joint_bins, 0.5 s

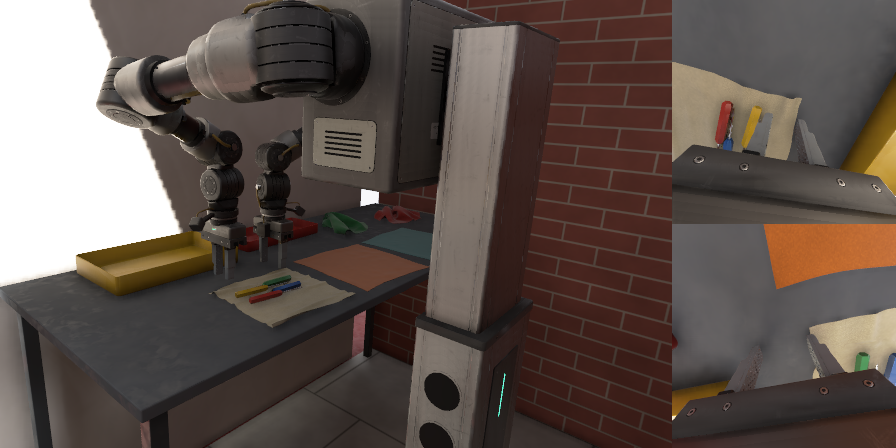R joints 80 11 -118 79 -58 -5 69, 522 -125 20, 0 0 -100, -100 0 0, 62. L joints 83 8 -116 94 -63 -9 85, 463 83 56, 0 0 -100, 100 0 0, 32. Torso joints 804. Base. Camera -392 718 448, 62 -75 -25, -76 -64 4

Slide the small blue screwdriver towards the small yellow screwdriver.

135 132 134 146 119 125 140 131 128 128 128 128 128 128 128 75 128 128 128 128
